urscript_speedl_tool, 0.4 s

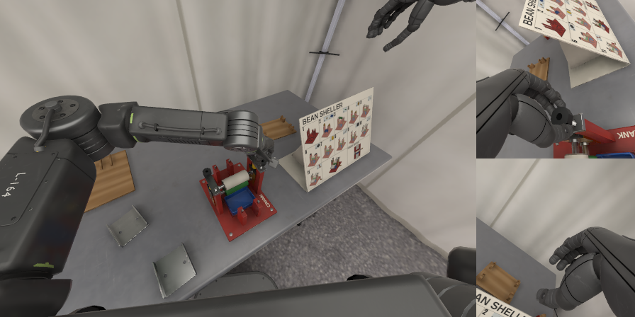R 314 106 432, -12 96 27, -41 -29 86, 35, tips 12 15 104, 18 63 105, 3 63 105, -11 64 102, -23 65 92. L 73 388 315, 0 100 0, -60 0 -80, 18, tips 14 -22 104, 20 -54 105, 5 -52 104, -8 -36 47, -18 -35 43. Base. Camera 1332, 0 77 64, 100 0 0

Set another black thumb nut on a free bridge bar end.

speedl(in_tool([0.000, 0.000, 0.000, 0.00, 0.00, 0.00]), a=5) # right
rq_move(144) # right
set_thumb([0.000, 0.000, 0.000]) # right
set_index([0.000, 0.000, 0.000]) # right
set_middle([0.000, 0.000, 0.000]) # right
set_ring([0.000, 0.000, 0.000]) # right
set_little([0.000, 0.000, 0.000]) # right
speedl(in_tool([0.002, 0.004, 0.011, 0.00, 0.00, 0.00]), a=5) # left
rq_move(244) # left
set_thumb([0.000, 0.000, 0.000]) # left
set_index([0.000, 0.000, 0.000]) # left
set_middle([0.000, 0.000, 0.000]) # left
set_ring([0.000, 0.000, 0.000]) # left
set_little([0.000, 0.000, 0.000]) # left
set_base([0.000, 0.000, 0.000])
